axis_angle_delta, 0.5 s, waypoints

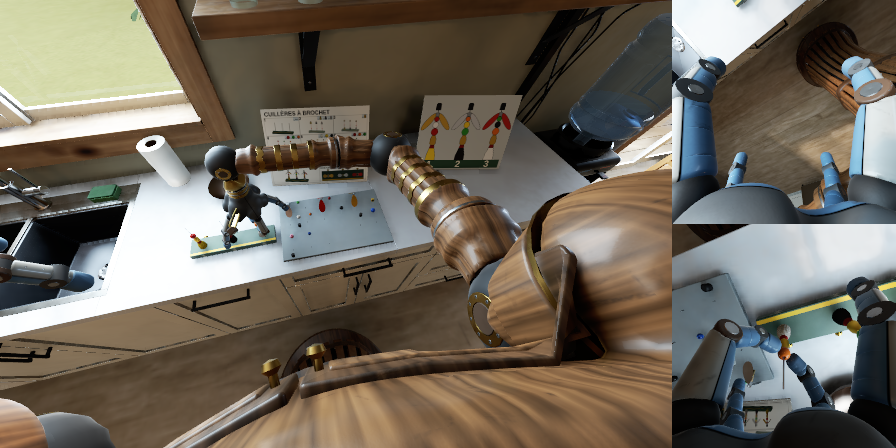R 586 112 85, 0 0 -100, 91 41 0, 18, tips 0 -19 162, 115 0 177, 0 19 162, -116 0 177. L 265 360 484, 0 0 -100, 15 -99 0, 195, tips 0 110 179, 110 0 179, 0 -110 179, -110 0 179. Base. Camera 102 -18 749, 52 -17 -84, -30 -95 0

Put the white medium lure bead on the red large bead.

right position: 0.0 0.0 2.2; gripper: 2.2; thumb: 0.0 -0.1 0.0; index: 2.7 0.0 -1.6; middle: 0.0 0.2 0.0; ring: -2.6 0.0 -1.6
left position: 0.0 0.0 0.0; ring: 0.0 0.0 0.0
base: 0.0 0.0 0.0
